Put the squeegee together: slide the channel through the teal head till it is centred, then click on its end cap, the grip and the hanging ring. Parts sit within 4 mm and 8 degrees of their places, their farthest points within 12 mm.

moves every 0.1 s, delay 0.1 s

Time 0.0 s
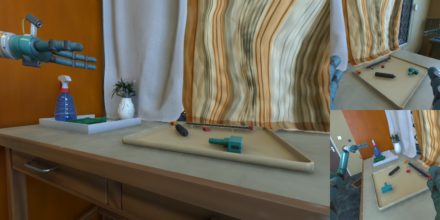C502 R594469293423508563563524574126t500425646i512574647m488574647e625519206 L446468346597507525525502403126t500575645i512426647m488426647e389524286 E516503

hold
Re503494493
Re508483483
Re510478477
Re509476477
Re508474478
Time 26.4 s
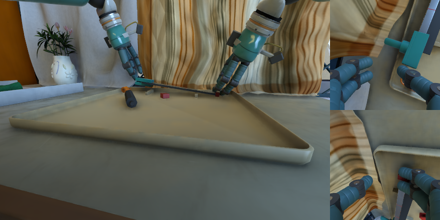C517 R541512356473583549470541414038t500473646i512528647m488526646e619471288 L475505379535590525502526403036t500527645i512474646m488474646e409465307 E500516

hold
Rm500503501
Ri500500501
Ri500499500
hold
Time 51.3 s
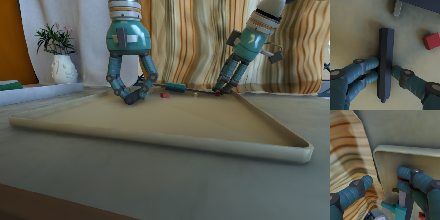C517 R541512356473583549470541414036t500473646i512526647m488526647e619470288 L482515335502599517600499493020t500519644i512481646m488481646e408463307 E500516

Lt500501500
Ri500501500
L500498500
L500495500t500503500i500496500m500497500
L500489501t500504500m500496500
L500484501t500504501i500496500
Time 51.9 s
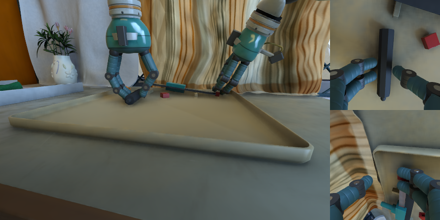C517 R541512356473583549470541414036t500473646i512526647m488526647e619470288 L482513335502599517600499493026t500522644i512478646m488479646e408461307 E500516

L500481500t500503501
L501480500i500499500
L503481502501499501500
L507483504503498502500e512486503
Rm500502500 L516487509507496504500
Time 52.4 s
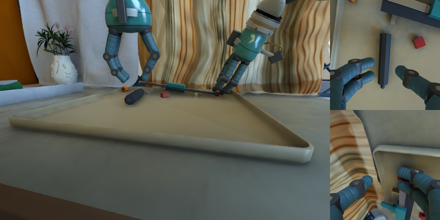C517 R541512356473583549470541414036t500473646i512526647m488526647e619470288 L483503335500598519600501494031t500524645i512476646m488477646e411456307 E500516

L525492514512493506500
L533497518515491508500
L535503519515491508500
L528508515512493506500
L517510510508496504500
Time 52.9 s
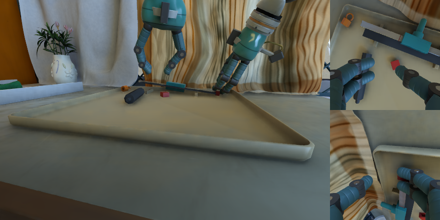C517 R541511356473583549470541414036t500473646i512526647m488526646e619470288 L498502345484590540599513510031t500524645i512476646m488477646e433452312 E500516

L508511505504498502500
L503509502
L500506500
Rm500503501 L500503500
hold
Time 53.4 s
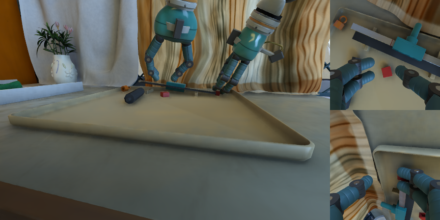C517 R541511356473583549470541414036t500473646i512526647m488526646e619470288 L500505346481588543598515512031t500524645i512476646m488477646e437453313 E500516

hold
hold
L500503500
L500506500
L500512500501501500500
L500516500t500496500i500504500m500504500
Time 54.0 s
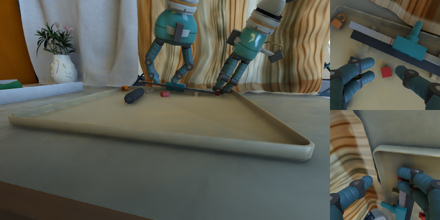C517 R541511356473583549470541414037t500473646i512526647m488526647e619470288 L501508346482588543598514512031t500524645i512476646m488477646e437455313 E500516

L499517500t500489500i500511500m500511500
L500515500500500501500t500493498i500505499m500505499
L500510500t500498500i500502500m500502500
L500506500t500499500i500501500m500501500
Lt500488496i500510497m500510497
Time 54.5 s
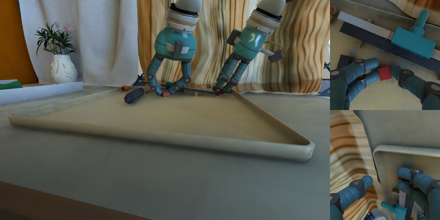C517 R541511356473583549470541414037t500473646i512526647m488526647e619470288 L500515346481588544598515512017t500517645i512483646m488483646e437459314 E500516

Rm500502501 Lt500498500i500502500m500502500
L500501501t500498500i500501500m500502500
Lt500489495i500506498m500511496
Lt500478488i500515493m500519492
Lt500478488i500515493m500520491
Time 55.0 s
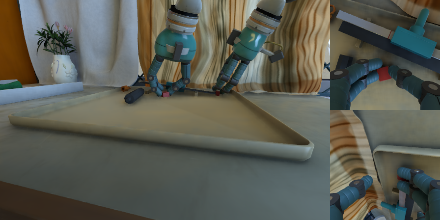C517 R541511356473583549470541414037t500473646i512526647m488526647e619470288 L500515346481588544598515512006t500511643i512493643m488484646e437459314 E500516

Ri500500499 Lt500482491i500510496m500521491
Lt500485494i500503500m500523491
Lt500487494i500500501m500520493
Lt500488494m500519493
Ri500500501m500503500 Lt500489495i500498501m500517494
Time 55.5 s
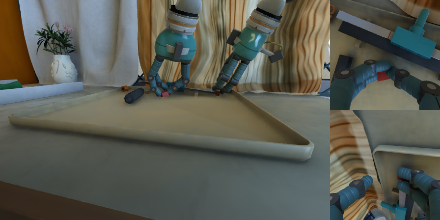C517 R541511356473583549470541414036t500473646i512526646m488526647e619470288 L500515346481588544598515512002t500510643i512500641m488483647e437459314 E500516

Lt500492496i500497501m500516494
Lt500494498i500496502m500514495
L500500500i500496502
L500498500i500497501m500516494
L500495499t500492497i500500501
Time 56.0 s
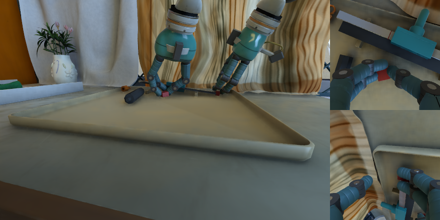C517 R541511356473583549470541414036t500473646i512526647m488526646e619470288 L500515346481588544598515512005t500512644i512495643m488483646e437458314 E500516

L500493498499500501500m500515495
L501494494498500503500i500501500
Rm500503501 L502497491497500505500t500493497i500499500m500513496
L501503490497499505500t500494498i500498500m500512496e510493499
L501507491497499504500t500495498i500497500m500511496e509493499
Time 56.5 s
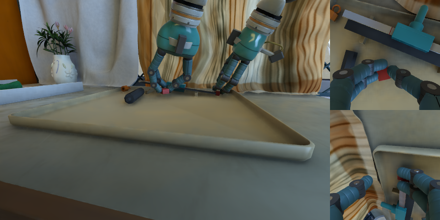C517 R541511356473583549470541414037t500473646i512526647m488526646e619469288 L501513342476588540597522511006t500512644i512495643m488483647e440456313 E500516

L501507495t500496499i500497501e506494499
Rm500502501 L500507498499500501500m500512496e504498500
Ri500501500 Lt500495498i500499501e502498500
L499503500
hold
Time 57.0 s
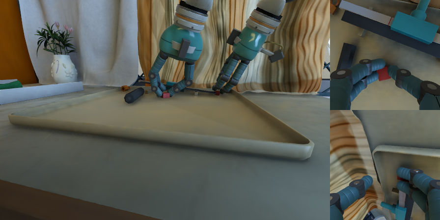C516 R541511356473583549470541414036t500473646i512526647m488526647e619470288 L501515341474588539597524511007t500512644i512492644m488484647e442454313 E500516

hold
Lt500496499m500509497
Lt500499500m500503499
Lt500501500i500499500m500499500
Lt500502500i500498500m500498500
Lt500504500i500496500m500497500
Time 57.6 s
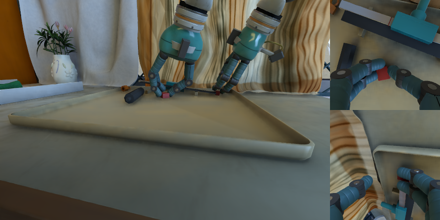C517 R541511356473583549470541414036t500473646i512526647m488526647e619470288 L501515341474588539597524511009t500513644i512491645m488481647e442454313 E500516

Lt500505500i500496500
Rm500503500 Lt500505501m500498500
Lt500505501i500498500m500500499
Lt500506502m500501500
L500500500m500501500
L500496499t500511503i500494501m500498500
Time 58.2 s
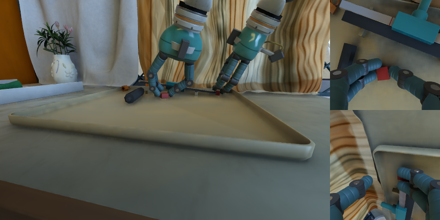C517 R541511356473583549470541414036t500473646i512526646m488526646e619470288 L501515341474588539596524511014t500515643i512487645m488480647e442454313 E500516

L501490500t500512503i500493502
Rm500503501 L500485500i500493502
L500482500t500501500i500495501
Ri500501501 L500480500t500499499i500496500m500498499e499482496
L500480501499502500500i500497500m500499500
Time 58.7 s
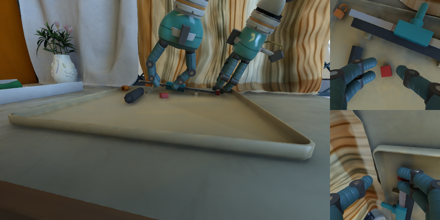C517 R541511356473583549470541414036t500473646i512526647m488526646e619470288 L501507341474588539596524511030t500525646i512479646m488478647e442449312 E500516

L500482500497505500500m500499500
Ri500501500 L499487500494510499500
L498491500491516498500i500499500
L497496499487523498500
L497498499484528498500
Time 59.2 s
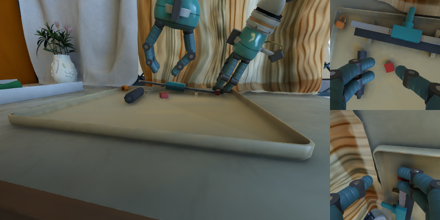C517 R541511356473583549470541414037t500473646i512526647m488526647e619470288 L500500340484594531596522484031t500524645i512477646m488477647e435446311 E500516

L496500499482529497500
L496500499483529497500
L497502499484528497500
L498504499486524498500
L499508499490518499500
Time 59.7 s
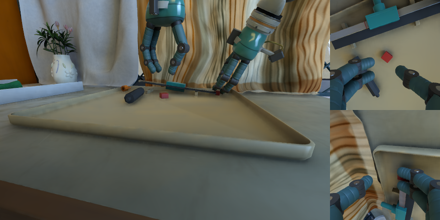C517 R541511356473583549470541414037t500473646i512526647m488526647e619470288 L499501339499600506576505435031t500524645i512476646m488477647e429451312 E500516

L500510500494512499500
Rm500502501 L499510500497506499500
L499509500
Ri500501499 L500506500
hold
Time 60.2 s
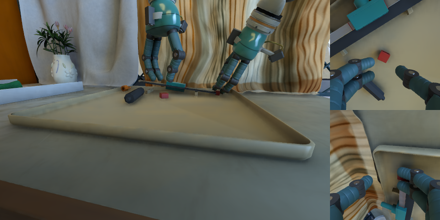C517 R541511356473583549470541414037t500473646i512526647m488526647e619470288 L499505339501600500568500427031t500524645i512476646m488477647e429455312 E500516

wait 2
L500501501
Ri500500501 L500503501500501501500
L499506501500503501500
L499508501500505500500
Rm500503501 L499511501500505500500
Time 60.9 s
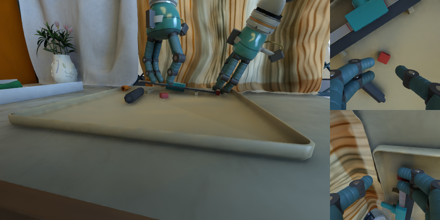C517 R541511356473583549470541414037t500473646i512527647m488526647e619470288 L499507339500600500566500425031t500524645i512476646m488477647e429456312 E500516

L499514500500504500500t500497500i500504500m500504500
Ri500499500 L500516500t500489500i500511500m500511500e498506500
L500514500500501500500t500493499i500505499m500505499e499504500
L500510500t500499500i500502500m500502500
L500507500t500499500i500501500m500502500
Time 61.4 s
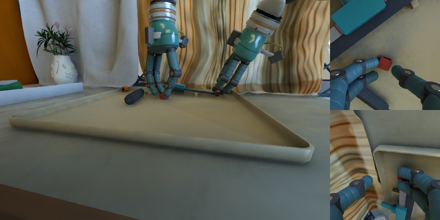C517 R541512356473583549470541414037t500473646i512526647m488526647e619470288 L498515339500600500562500421016t500517645i512483646m488484646e429460313 E500516

Lt500487496i500510497m500511497
Lt500476489i500519493m500519493
Rm500503500 Lt500474485i500522490m500520490
Lt500480489m500511494
Lt500482491i500522491m500504499
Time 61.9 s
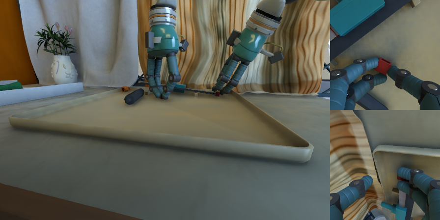C517 R541512356473583549470541414036t500473646i512526647m488526647e619470288 L498516339500600500562500421002t500510642i512482647m488499640e429460313 E500516

Lt500484493i500524490m500500501
Lt500485493i500523490m500500501
Lt500486494i500520492
Lt500487494i500519493m500499501
Rm500503501 Lt500488495i500518493m500498501
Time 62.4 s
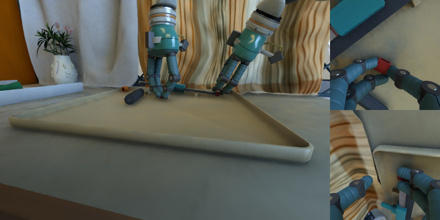C517 R541512356473583549470541414036t500473646i512526647m488526646e619470288 L498516339500600500562500421003t500511643i512482647m488498642e429460313 E500516

Lt500490496i500517494m500497502
Lt500491496m500496502
L500500500t500492497i500515495m500496502
L500497500t500493497
L500492500t500494497i500514495
